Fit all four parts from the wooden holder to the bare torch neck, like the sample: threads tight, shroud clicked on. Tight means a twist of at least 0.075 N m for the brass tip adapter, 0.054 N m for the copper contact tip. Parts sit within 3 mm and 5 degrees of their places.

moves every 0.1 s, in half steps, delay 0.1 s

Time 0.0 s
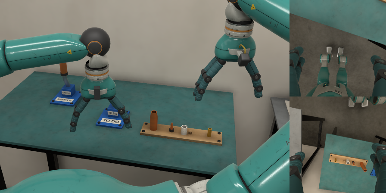C531 R553599418499600501400499496126t500425646i512574647m488574647e588562355 L474632432500600500600500505126t500575645i512426647m488426647e402586418

hold
B505501500
B517503500
B533506500
B546508500
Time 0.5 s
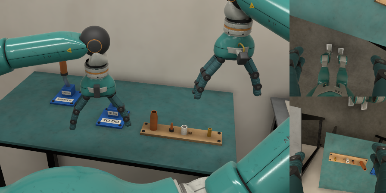C531 R552598423499600501400499496126t500425646i512574647m488574647e586562362 L472632438500600501600500505126t500575645i512426647m488426647e400586425

B552509500
B550508500
B540506500
B525504500
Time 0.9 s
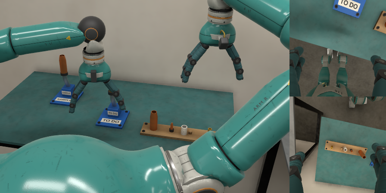C531 R548599446499600500400499496126t500425646i512574647m488574647e582562383 L468633460500600500600500505126t500575645i512426647m488426647e396586445

hold
hold
hold
hold
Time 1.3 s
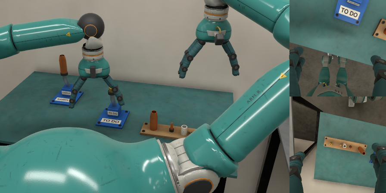C531 R547598446499600501400499496126t500425646i512574647m488574647e582562385 L468632461500600500600500505126t500575645i512426647m488426647e395586447

hold
hold
hold
Rt500501500i500499500m500499500 L496498493
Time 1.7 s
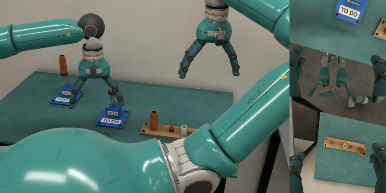C531 R547599447499600501400499496126t500425646i512574647m488574647e582562385 L467632461500600500600500505126t500575645i512426647m488426647e395586447

Rt500510500i500490500m500490500 L488500489
Rt500512500i500488500m500488500 L483498484
Rt500511500i500489500m500489500 L479498476
Rt500508499i500490499m500490499 L477496476
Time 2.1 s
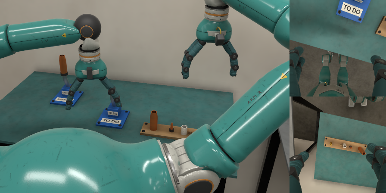C531 R547599447499600501400499496109t500436646i512562647m488562647e582562385 L464632458500600500600500505126t500575645i512426647m488426647e391586446

Rt500507500i500489500m500489500 L478498478
Rt500506500i500489500m500489500 L484498482
Rt500506500i500488500m500488500 L489500487
Rt500507500i500489500m500489500 L494498492
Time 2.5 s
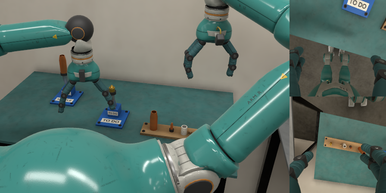C531 R547599447499600501400499496089t500444646i512550647m488550647e582562385 L461631454500600500600500505126t500575645i512426647m488426647e387585445

Rt500508500i500489500m500489500
Rt500508500i500488500m500488500 L500500500
Rt500508500i500488500m500488500
Rt500509500i500488500m500488500
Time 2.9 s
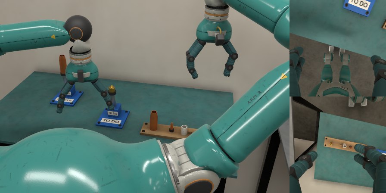C531 R547599447499600501400499496066t500453646i512536647m488536647e582562385 L460631454500600500600500505126t500575645i512426647m488426647e387585445

Rt500509500i500488500m500488500
Rt500510500i500488500m500488500
Rt500512500i500494500m500494500
R502500500t500512500i500495500m500495500
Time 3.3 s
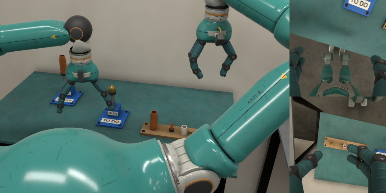C531 R547599447499600501400499496042t500464646i512523647m488523647e582562385 L460631454500600500600500505126t500575645i512426647m488426647e387585445

R506500499500498500500t500512500
R511500498501496502500t500503499i500495499m500495499
R516500500503496503500t500510497i500490497m500490497e509508490
R523502499503494503500t500503499i500498499m500498499e509506488
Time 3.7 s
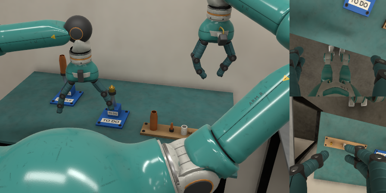C531 R549599447498600502400498494027t500474645i512519646m488519646e583563384 L460631454500600500600500505126t500575645i512426647m488426647e387585445

R527502498503492503500t500510498i500495499m500495499e513510489
R531504499503490503500t500500501i500505501m500505501e517516490
R535506500503488503500e519520490
R537508501503484505500i500505501m500505501e521524489
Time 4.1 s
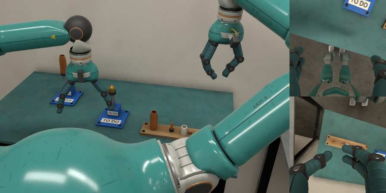C531 R556599447495600504401496486022t500479645i512518646m488518646e587567381 L460632454500600500600500505126t500575645i512426647m488426647e387585445

R537512501503482505500e523528489
R536516503505480505500e525530491
R536520504505478505500e524532493
R534524506503474505500e523534499
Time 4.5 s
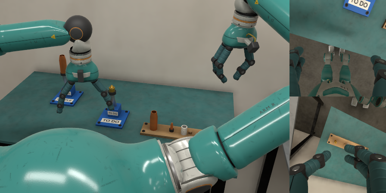C531 R563603448490599506405492471026t500478645i512521646m488521646e592573379 L460631454500600500600500505126t500575645i512426647m488426647e387585445

R529526507503472505500e523538506
R522528509503470505500e522538509
R518530512503466505500e519536515
R513532515503464503500e516536520
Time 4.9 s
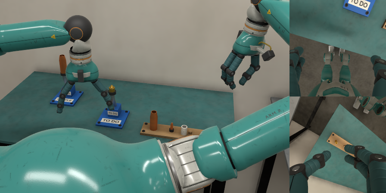C531 R568609450485599506414490450026t500478645i512521646m488521646e597581381 L460631454500600500600500505126t500575645i512426647m488426647e387585445

R506530520504462501500e513534524
R499530520504460501500e510530529
R494528523502460499500e507526532
R490524524502460499500e504520536
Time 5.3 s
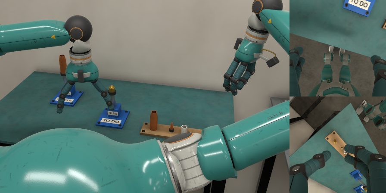C531 R568615455483598504432491427026t500478645i512521646m488521646e599588387 L460631454500600500600500505126t500575645i512426647m488426647e387585445

R486522523503458497500
R484518523503458495500
R482516523503460495500
R482510523503462495500e491502531
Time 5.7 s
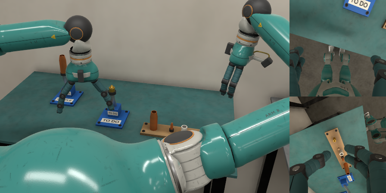C531 R565619460485599501458494410026t500478645i512521646m488521646e599591395 L460631454500600500600500505126t500575645i512426647m488426647e387585445

R481506520502464492500e491496529
R481502520502462490500e489492530
R482502516502466490500e488488526
R487500513502472492500
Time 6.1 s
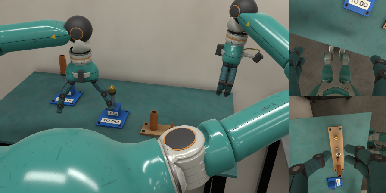C531 R562620464492600499482498402026t500478645i512521646m488521646e597589401 L460631454500600500600500505126t500575645i512426647m488426647e387585445

R489498512502474492500
R491498510502478492500
R491496510502482492500e491488510
R492496506501486494500
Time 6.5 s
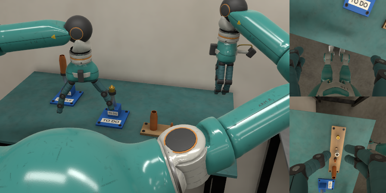C531 R560619466498600499499499400026t500478645i512521646m488521646e595588405 L460631454500600500600500505126t500575645i512426647m488426647e387585445

R495496505501490496500
R498500501500494498500
R500500502
hold
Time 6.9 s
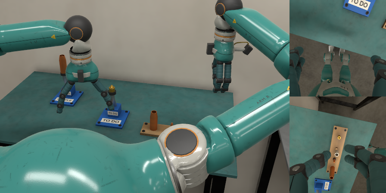C531 R559618467500600500504500400026t500478645i512521646m488521646e594587406 L460631454500600500600500505126t500575645i512426647m488426647e387585445

hold
R500502500500498500500
R500506500500486500500
R500512498500472500500
R499518498500456500500
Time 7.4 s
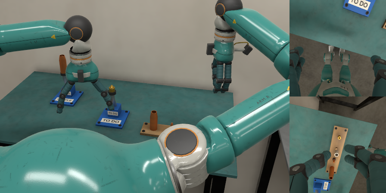C531 R559619467500600500511500401026t500478645i512521646m488521646e594587405 L460631454500600500600500505126t500575645i512426647m488426647e387585445

R499522498500444500500
R499528496500438500500
R499532496500438500500
R501534496500438500500
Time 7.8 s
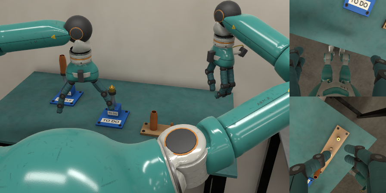C531 R559625466500600500550500413026t500478645i512521646m488521646e595589404 L460631454500600500600500505126t500575645i512426647m488426647e387585445

R500534498500436502500
R499534498500436502500
R499534498500436500500
R500532498502436500500
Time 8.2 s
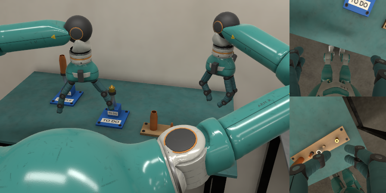C531 R558632466500600500584500445026t500478645i512521646m488521646e596590403 L460631454500600500600500505126t500575645i512426647m488426647e387585445

R500532498502438500500
R500532498500438500500e501498494
R498534500500436500500
R498532500500436502500
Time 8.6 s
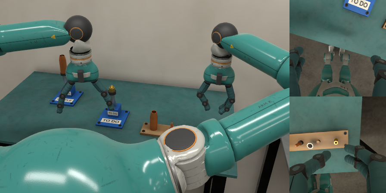C531 R558639465500600500599500489026t500478645i512521646m488521646e597591401 L460631454500600500600500505126t500575645i512426647m488426647e387585445

R500536498500436502500
R502534499500438500500
R500532498500438500500
R500528500500436500500
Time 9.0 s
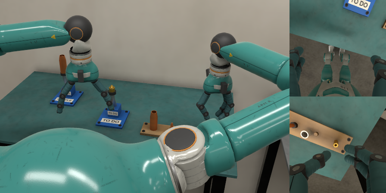C531 R558647465500600500594500535026t500478645i512521646m488521646e597592401 L460631454500600500600500505126t500575645i512426647m488426647e387585445

R500524500502438500500
R500520500502450500500
R500514500500464500500
R500506500500480500500
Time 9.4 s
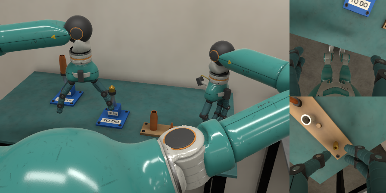C531 R558651465500600500572500570026t500478645i512521646m488521646e598593401 L460631454500600500600500505126t500575645i512426647m488426647e387585445

R500502500
hold
hold
R494512499t500504500i500496500m500496500
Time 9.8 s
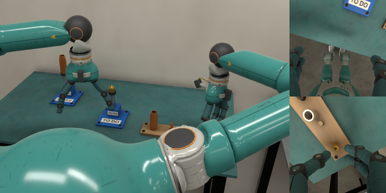C531 R558652465500600500568500574026t500478645i512521646m488521646e598593401 L460631454500600500600500505126t500575645i512426647m488426647e387585445

R491522496
R491526496i500496500m500496500
R493522496t500504500i500496500m500496500
R496518499t500504500i500496500m500496500
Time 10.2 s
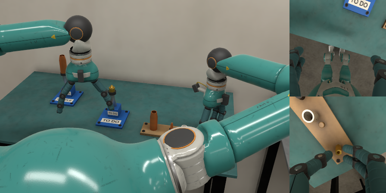C531 R556657465500600500568500573017t500482645i512517646m488517646e598594401 L460631454500600500600500505126t500575645i512426647m488426647e387585445

R498514500i500496500m500496500
R500508500t500504500i500496500m500496500
R500504500t500504500i500496500m500496500
R500502500i500496500m500496500
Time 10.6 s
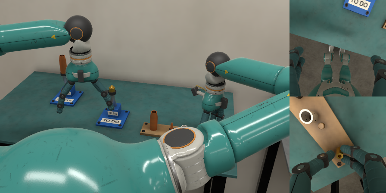C531 R556659465500600500568500573008t500487645i512512646m488512646e598594402 L460631454500600500600500505126t500575645i512426647m488426647e387585445

Rt500504500i500495500m500496500
Rt500504500i500495500m500495500
Rt500499500i500498500m500500501
Rt500503499i500497499m500498499
R500492500t500507496i500494497m500495497
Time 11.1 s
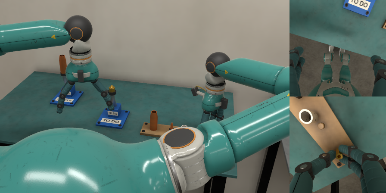C531 R556659464500600500568500573004t500488646i512510647m488510647e598594402 L460631454500600500600500505126t500575645i512426647m488426647e387585445

R500480500t500511495i500493496m500492496
R500462500i500493496m500494497
R500444502500498500500i500492497m500494498
R493424504500492500500
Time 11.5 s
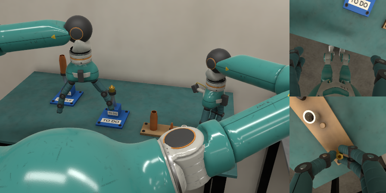C531 R556653464500600501568499574001t500491644i512509646m488507646e598593401 L460631454500600500600500505126t500575645i512426647m488426647e387585445

R486410507500482500500
R468408513498470500500e482480533
R448414520498462501500e472474549
R426432527500458500500
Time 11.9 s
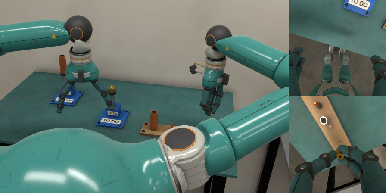C531 R552634466500600500555500584000t500491644i512509647m488507646e594589407 L460631454500600500600500505126t500575645i512426647m488426647e387585445

R413454531500458500500
R403472535500458500500
R401484536500458500500
R399488537500458500500e436486571
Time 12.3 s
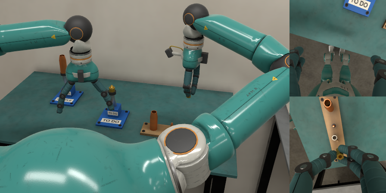C531 R533625473500600500526500597000t500491644i512509647m488507646e583586424 L460631454500600500600500505126t500575645i512426647m488426647e387585445

R399490536500460502500e430488568
R399490536500460502500e425488562
R401492536500458500500t500508497i500491496
R399490537502458500500
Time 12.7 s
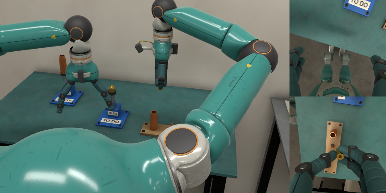C531 R511623480500600499496501600000t500491644i512509647m488507646e566583438 L460631454500600500600500505126t500575645i512426647m488426647e387585445

R399492536502458500500
R401492534502458500500
R405496535501458502500
R417502530501458502500
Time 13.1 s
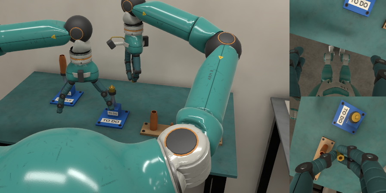C531 R490621488501600500465501594000t500491644i512507646m488507646e547583448 L460631454500600500600500505126t500575645i512426647m488426647e387585445

R435510523500460500500t500509496i500494498m500493497e434502517
R455510516500468500500
R471508510502476500500
R486506505
